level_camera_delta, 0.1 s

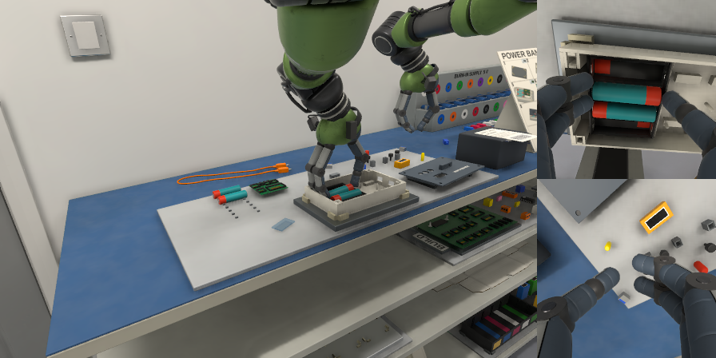R 367 203 842, 0 100 0, -100 0 -2, 12, tips 0 -15 145, 12 14 146, -12 14 146. L 122 255 605, -1 100 0, 89 1 46, 63, tips 0 42 145, 12 -38 146, -12 -39 147. Base. Camera 308, -3 36 93, 100 7 0

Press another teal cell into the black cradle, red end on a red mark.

R500500500500500500501t500499500i500500500m500500500 L500497500500500500503i500498500m500496500
